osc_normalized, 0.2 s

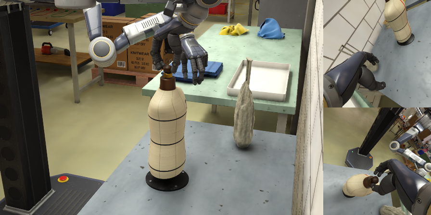R 528 -161 348, 0 0 -100, -91 42 0, 30, tips 15 25 124, 24 69 125, 6 70 125, -10 40 66, -21 38 59. L 511 160 210, 6 -6 -100, -69 71 -9, 66, tips 15 -6 124, 24 -87 126, 6 -87 125, -10 -40 66, -21 -39 60. Base. Camera 844 -1123 659, -30 87 -39, 95 33 0

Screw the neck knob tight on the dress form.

[0.000, 0.000, 0.000, 0.000, 0.000, 0.000, 0.44, -0.001, 0.016, 0.000, 0.000, -0.019, 0.000, 0.006, -0.035, 0.000, 0.000, 0.000, 0.000, 0.000, 0.000, 0.000, 0.000, 0.000, 0.000, 0.000, 0.000, 0.000, -0.38, 0.000, 0.000, 0.000, 0.000, 0.000, 0.000, 0.000, 0.000, 0.000, 0.000, 0.000, 0.000, 0.000, 0.000, 0.000, 0.000, 0.000, 0.000]
